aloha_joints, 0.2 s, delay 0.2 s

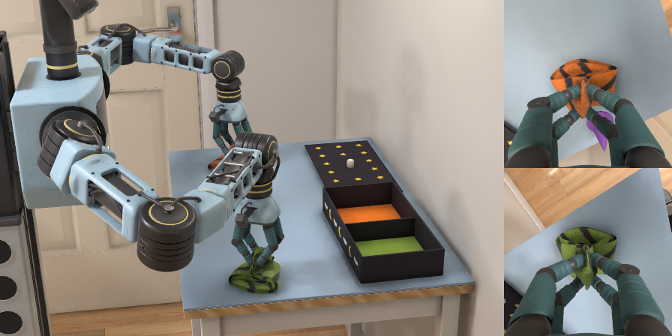R joints 63 57 -67 120 78 -97 -92, 406 -205 54, 0 0 -100, -88 48 0, 2, tips 18 -9 130, 19 8 131, -19 8 132, -19 -9 132. L joints 95 81 -101 113 88 -83 -4, 416 366 54, 0 0 -100, -81 59 0, 2, tips 20 2 130, 19 -16 130, -19 -16 130, -19 1 130. Torso joints 602. Base. Camera 224 -1644 861, 11 91 -39, 99 -13 -3
[1.651, 1.405, -1.769, 1.965, 1.535, -1.451, -0.072, 0.02, 0.020, 0.002, 0.130, 0.019, -0.016, 0.130, -0.019, -0.016, 0.130, -0.019, 0.001, 0.130, 1.102, 0.994, -1.169, 2.099, 1.354, -1.698, -1.603, 0.01, 0.018, -0.009, 0.130, 0.019, 0.008, 0.131, -0.019, 0.008, 0.132, -0.019, -0.009, 0.132, 0.602, 0.000, 0.000, 0.000]

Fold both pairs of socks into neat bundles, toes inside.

[1.625, 1.408, -1.780, 1.960, 1.519, -1.421, -0.088, 0.00, 0.019, -0.021, 0.115, 0.019, 0.019, 0.109, -0.019, 0.018, 0.110, -0.019, -0.029, 0.106, 1.079, 0.997, -1.182, 2.101, 1.334, -1.675, -1.591, 0.00, 0.019, 0.015, 0.116, 0.019, -0.028, 0.105, -0.019, -0.030, 0.105, -0.019, 0.029, 0.104, 0.602, 0.000, 0.000, 0.000]
